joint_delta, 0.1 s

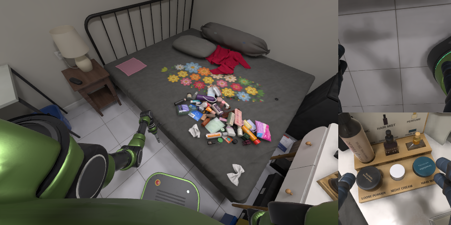R joints 87 15 121 54 -95 78, 234 -754 426, 30 -73 -62, -93 -38 0, 109, tips 0 -64 145, 12 63 147, -12 62 147. L joints 10 13 63 24 -106 36, 483 247 -7, 5 0 -100, -69 -73 -3, 126, tips 0 75 145, 12 -74 147, -12 -74 147. Torso joints 453. Base. Camera 102 16 947, 55 14 -82, 25 -97 0

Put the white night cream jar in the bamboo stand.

done
